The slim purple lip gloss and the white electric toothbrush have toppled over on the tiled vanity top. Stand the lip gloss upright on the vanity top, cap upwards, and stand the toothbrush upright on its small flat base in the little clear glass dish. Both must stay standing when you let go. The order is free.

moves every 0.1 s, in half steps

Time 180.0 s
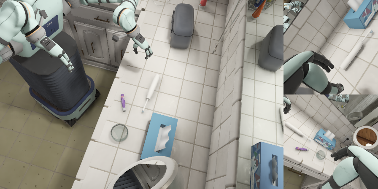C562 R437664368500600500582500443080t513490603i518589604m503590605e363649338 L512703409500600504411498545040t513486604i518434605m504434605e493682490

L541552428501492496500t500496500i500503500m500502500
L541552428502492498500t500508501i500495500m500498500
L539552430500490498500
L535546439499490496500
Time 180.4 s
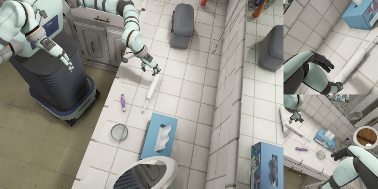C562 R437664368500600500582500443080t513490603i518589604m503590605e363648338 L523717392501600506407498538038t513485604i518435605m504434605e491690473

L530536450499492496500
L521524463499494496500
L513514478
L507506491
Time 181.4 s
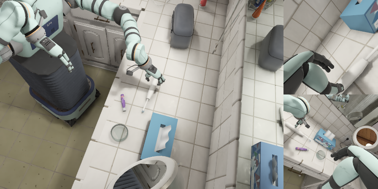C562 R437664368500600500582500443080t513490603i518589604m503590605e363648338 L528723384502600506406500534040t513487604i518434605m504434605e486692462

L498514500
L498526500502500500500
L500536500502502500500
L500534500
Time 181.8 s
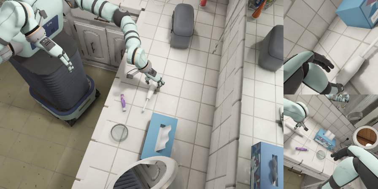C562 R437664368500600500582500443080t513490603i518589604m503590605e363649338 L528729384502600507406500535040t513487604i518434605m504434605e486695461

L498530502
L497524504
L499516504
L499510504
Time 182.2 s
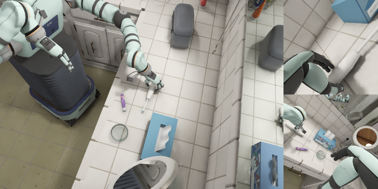C562 R437664368500600500582500443080t513490603i518589604m503590605e363648338 L528735384502600507406500535040t513487604i518434605m504434605e486699462

L498504502
hold
hold
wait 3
L497494504
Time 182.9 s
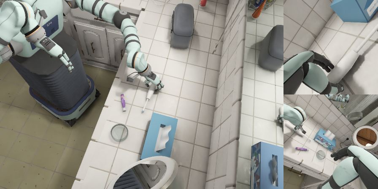C562 R437664368500600500582500443080t513490603i518589604m503590605e363648338 L528735384502600507406500535040t513487604i518434605m504434605e486699462

hold
L497496504
hold
hold
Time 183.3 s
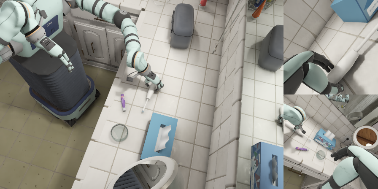C562 R437664368500600500582500443080t513490603i518589604m503590605e363648338 L528735384502600507406500535040t513487604i518434605m504434605e486699462

Lt500497500i500501500m500501500
L500498502t500494500i500505500m500504500
hold
Lt500495500i500505500m500504500
Lt500496500i500504500m500504500
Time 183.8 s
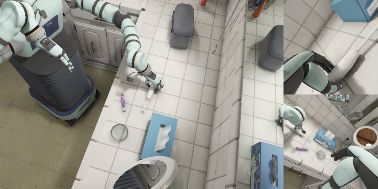C562 R437664368500600500582500443080t513490603i518589604m503590605e363648338 L528735384502600507406500535031t513481604i518439605m504437605e486699462

Lt500496500i500504500m500504500
Lt499496500i500504500m500504500
Lt499501500i500502500m500504500
Lt500499500i500501500m500499500
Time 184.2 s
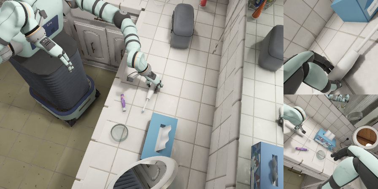C562 R437664368500600500582500443080t513490603i518589604m503590605e363648338 L528735384502600507406500535025t513479605i518442605m504441605e486699462

Lt501492498i500504499m500501500
Lt501484496i500508498m500503499
Lt502481494i500511497m500505498
Lt501483495m500506498
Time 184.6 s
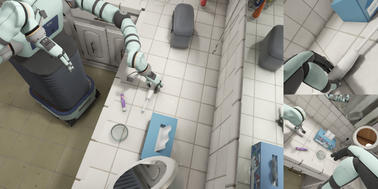C562 R437664368500600500582500443080t513490603i518589604m503590605e363648338 L528735384502600507406500535023t513477604i518442605m504441605e486699462

L498492502i499512497
L498486502
L496474502
L496464502496500499500t502483495
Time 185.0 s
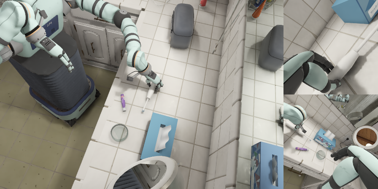C562 R437664368500600500582500443080t513490603i518589604m503590605e363648338 L528733384502600507406500535022t513477604i518442605m503441605e486698462

L494454501488502498500
L489446495480504499500
L484442486472506500500
L477442477468506500500
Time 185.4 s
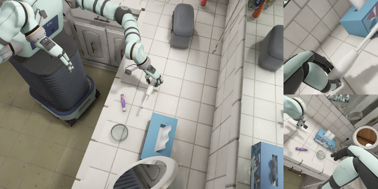C562 R437664368500600500582500443080t513490603i518589604m503590605e363648338 L526722382504600492407506537022t513477604i518442605m503441605e488696466

L472442467464506501500
L467444460464506501500
L464448456464506505500e499498496
L462452456465504507500e497500492
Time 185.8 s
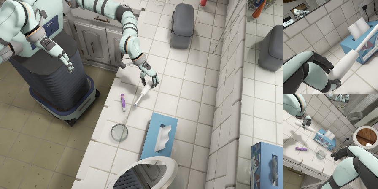C562 R437664368500600500582500443080t513490603i518589604m503590605e363649338 L520711372501594466409515538022t513477604i517443605m503442605e489695467

L462462456465504507500e495510489
R498496502 L462470454465504507500e492516487
L462482454465502509500
L464492454465502511500
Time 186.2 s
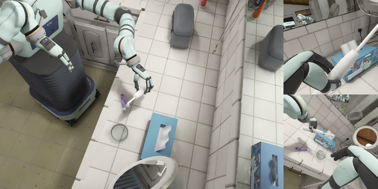C562 R437664368500600500582500443080t513490603i518589604m503590605e363648338 L512704360496582443409520536022t513477604i517443605m503442605e488698465

L464498454465502513500
L464500454468500514500
L464500454468498514500
L464500454468496514500
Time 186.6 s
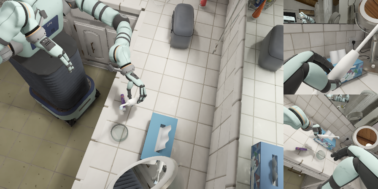C562 R437664368500600500582500443080t513490603i518589604m503590605e363649338 L504704349488564424407519531022t513477604i517443605m503442605e484705460

L462502454468496514500
L462504452468496516500
L464506452468494516500
L462508454468492518500e458534459
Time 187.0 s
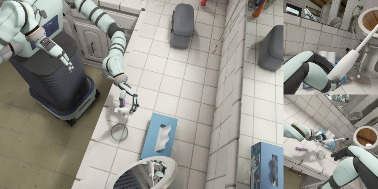C562 R437664368500600500582500443080t513490603i518589604m503590605e363648338 L497705339485546412404515524022t513477604i517443605m503442605e477714452

L464510458468488518500e455534461
L469510464470488518500e449536460
L474510473474488517500e450534468
L482508482476488515500e456526473
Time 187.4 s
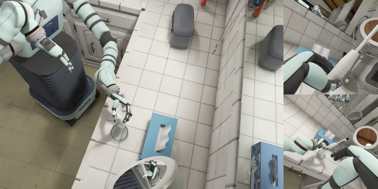C562 R437664368500600500582500443080t513490603i518589604m503590605e363649338 L490707329487523403401506514022t513477604i517443605m503442605e467721445

L489504493483490510500e468518484
L496502501491494505500
L498498502494498503500
hold
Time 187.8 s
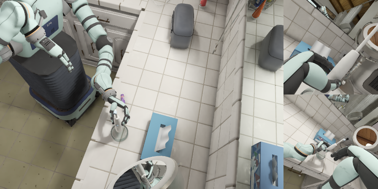C562 R437664368500600500582500443080t513490603i518589604m503590605e363648338 L489708327492511401400500508022t513477604i517443605m503442605e463725442

hold
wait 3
L501494506
hold
hold
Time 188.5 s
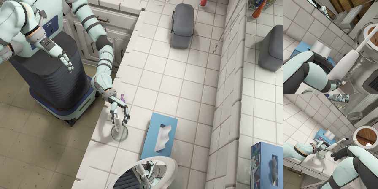C562 R437664368500600500582500443080t513490603i518589604m503590605e363649338 L489708327492511401400500508022t513477604i517443605m503442605e463725443

hold
L498502502
L498512502498500500500
L499524504
L501530504498500500500
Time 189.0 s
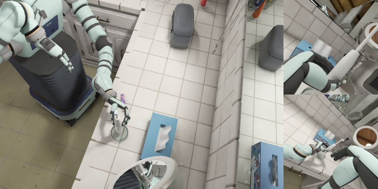C562 R437664368500600500582500443080t513490603i518589604m503590605e363649338 L489711327492510401400500508022t513477604i517443605m503442605e462726443

L501530504
L499528504
L499522504
L499516504
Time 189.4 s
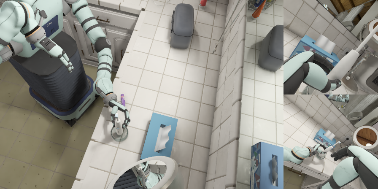C562 R437664368500600500582500443080t513490603i518589604m503590605e363649338 L489719327492509401400500508022t513477604i517443605m503442605e460730444

L498508502
L498502502
hold
L501496504
hold
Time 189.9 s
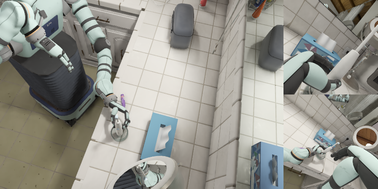C562 R437664368500600500582500443080t513490603i518589604m503590605e363649338 L489721327492509401400500508022t513477604i517443605m503442605e459730444

hold
L499496504t501487497i500509498m500504499
Lt500496499i500503499m500501499
Lt500501500i500499500m500499500
Lt500501500i500499500m500499500
Lt500502500i500498500m500498500
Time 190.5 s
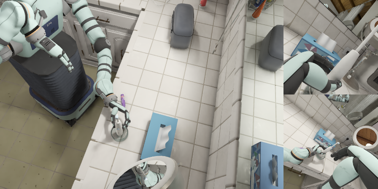C562 R437664368500600500582500443080t513490603i518589604m503590605e363649338 L489721327492509401400500508026t513479605i518441605m503440605e460731444

Lt500502500i500498500m500497500
Lt500507500i500494500m500494500
Lt500509500i500492500m500492500
Li500494500m500495500
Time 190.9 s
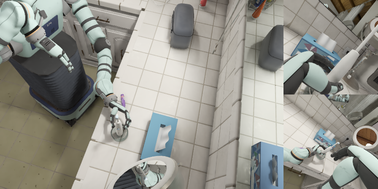C562 R437664368500600500582500443080t513490603i518589604m503590605e363649338 L489721327492509401400500508040t513486605i518434605m503433605e460731444

hold
hold
hold
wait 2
L499496510
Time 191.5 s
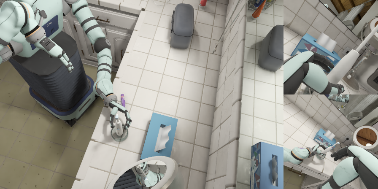C562 R437664368500600500582500443080t513490603i518589604m503590605e363649338 L489721327492509401400500508044t513489605i518433605m503432605e460731444

L500496518e511504511
L502490530e519508520
L503484538502500500500e521512525
L503474536510498501500e523500519
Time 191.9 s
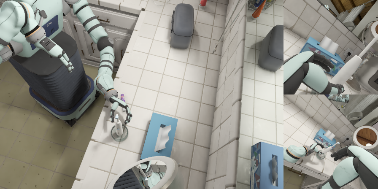C562 R437664368500600500582500443080t513490603i518589604m503590605e363649338 L490719333493511401400500507044t513489605i518433605m503432605e463733448

L501466526518496502500e523482507
L500464516528496500500
L500470512536496499500
L498478514538498501500
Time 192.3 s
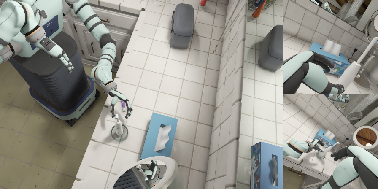C562 R437664368500600500582500443080t513490603i518589604m503590605e363649338 L490714336495533406400498504044t513489605i518433605m503432605e467728448

L499486520538496501500
L499490526538496501500
L500490530538496501500
L502492532538494501500
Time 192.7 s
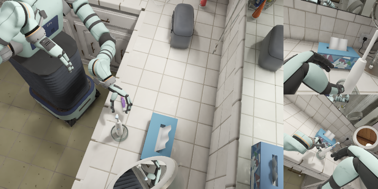C562 R437664368500600500582500443080t513490603i518589604m503590605e363649338 L490713342497559419400496500044t513489605i518433605m503432605e467722445

L502492532538494501500
L500492530538494501500e493464479
L502492530538494501500
L504492532538496501500
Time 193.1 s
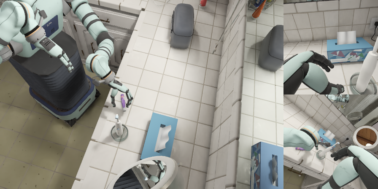C562 R437664368500600500582500443080t513490603i518589604m503590605e363649338 L491713349499579439400495495044t513489605i518433605m503432605e465715440

L502494532538496501500
L500494530538494501500
L500498530540494501500
L502504530540494501500
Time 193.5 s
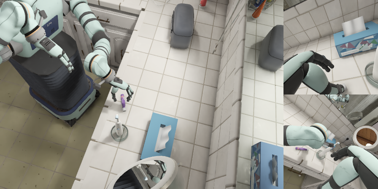C562 R437664368500600500582500443080t513490603i518589604m503590605e363649338 L491713356500594465401496490044t513489605i518433605m503432605e461708435

L502512530538496501500
L502526528538496501500
L499536524538496499500e484474486
L498536518534496500500e486464486
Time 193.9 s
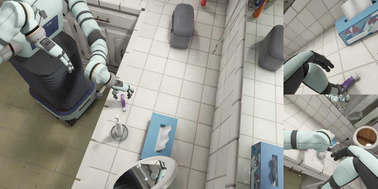C562 R437664368500600500582500443080t513490603i518589604m503590605e363649338 L491720361500600494401499486044t513489605i518433605m503432605e457703431

L500532512530496500500e480454482
L499522508522496501500e476454483
L499510508514498500500e478464487
L499502508
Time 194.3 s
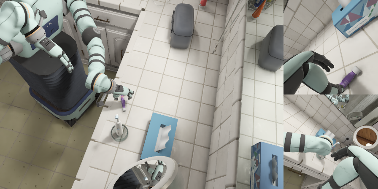C562 R437664368500600500582500443080t513490603i518589604m503590605e363649338 L492725363499600509401500484044t513489605i518433605m503432605e452695428

hold
hold
L499498506
hold
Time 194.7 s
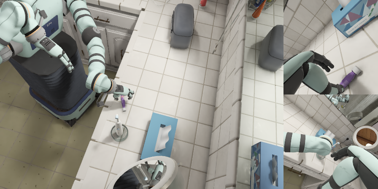C562 R437664368500600500582500443080t513490603i518589604m503590605e363649338 L492725363499600509401500484044t513489605i518433605m503432605e452694428

hold
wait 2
L497498508
L495498511
hold
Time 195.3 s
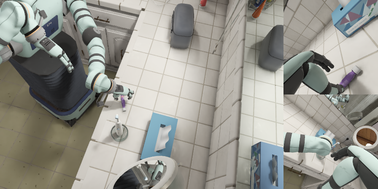C562 R437664368500600500582500443080t513490603i518589604m503590605e363649338 L492726363499600509401501484044t513489605i518433605m503432605e453695428

hold
hold
L497504504t500494500i500505500m500505500
L499514504
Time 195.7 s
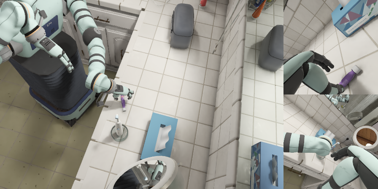C562 R437664368500600500582500443080t513490603i518589604m503590605e363649338 L491726363499600509401500484042t513488605i518433606m503433605e453696428

L499524504500498502500i500505500
L499532504t500498500i500502500m500500501e498500500
L499532504t500493499i500505499m500502500e504504501
L499528506t500499500i500502500m500501500e504508501
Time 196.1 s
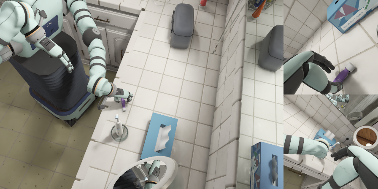C562 R437664368500600500582500443080t513490603i518589604m503590605e363649338 L492732362498600510401500483033t513483605i518438605m503436605e453697428

L497522506t500493499i500505499m500503499e502508502
L497516506t500502500i500499500m500501500e500504502
L497510506i500498500e498502500
L497504506e498500500
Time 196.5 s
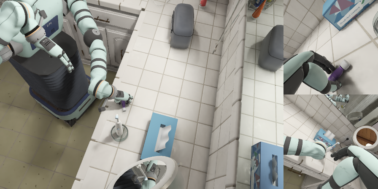C562 R437664368500600500582500443080t513490603i518589604m503590605e363649338 L492738362498600509401500483028t513480604i518440605m503439605e453698429

Le498500500
Lt500501500
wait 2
Lt500496500i500504500m500505500
hold
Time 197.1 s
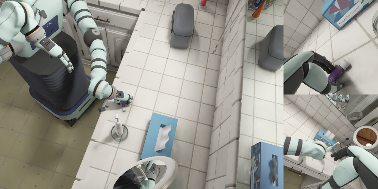C562 R437664368500600500582500443080t513490603i518589604m503590605e363649338 L492738362498600509401500483029t513481604i518440605m503440605e454698429

Lt500496500m500505500
Lt500497500i500504500m500505500
Lt500497500i500504500m500505500
Lt500497500i500504500m500505500
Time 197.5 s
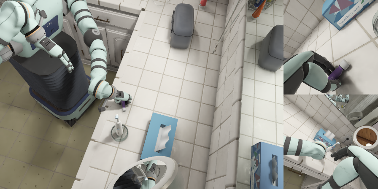C562 R437664368500600500582500443080t513490603i518589604m503590605e363649338 L492738362498600509401500483019t513477604i518444605m503446605e454698429

Lt500497500i500504500m500505500
Lt500497500i500504500m500505500
Lt500501500i500505500m500500499
Li500505500m500499499
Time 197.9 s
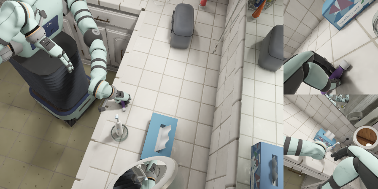C562 R437664368500600500582500443080t513490603i518589604m503590605e363649338 L492738362498600509401500483015t513476605i518448605m503449606e454698429

Lt500499500i500502500m500502499
Lt500494499i500502499m500503500
Lt501489497i500504498m500505499
Lt501487497i500506498
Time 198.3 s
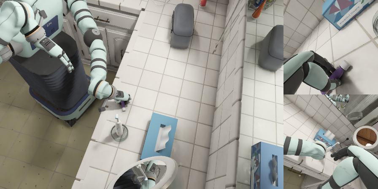C562 R437664368500600500582500443080t513490603i518589604m503590605e363649338 L492738362498600509401500483013t513476604i518450605m503450605e454698429

Li500506498
Lm501505498
Lt500490497
L499498506
hold
